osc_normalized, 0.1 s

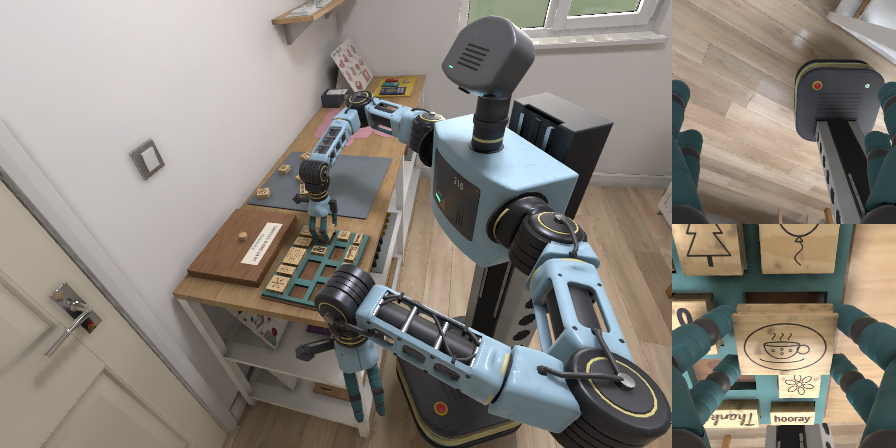R 400 -271 54, 0 0 -100, -54 -84 0, 57, tips 19 -36 131, 19 37 131, -19 37 131, -19 -36 131. L 431 286 181, 0 0 -100, 0 -100 0, 112, tips 19 66 131, 19 -66 131, -19 -66 131, -19 66 131. Base. Camera 464 582 777, -9 -77 -64, -97 22 -12

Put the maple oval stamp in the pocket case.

[0.000, 0.000, -0.023, 0.000, 0.000, 0.000, 0.25, 0.000, 0.000, 0.000, 0.000, 0.000, 0.000, 0.000, 0.000, 0.000, 0.000, 0.000, 0.000, 0.000, 0.000, 0.000, 0.000, 0.000, 0.000, -1.00, 0.000, 0.000, 0.000, 0.000, 0.000, 0.000, 0.000, 0.000, 0.000, 0.000, 0.000, 0.000, 0.000, 0.000, 0.000]
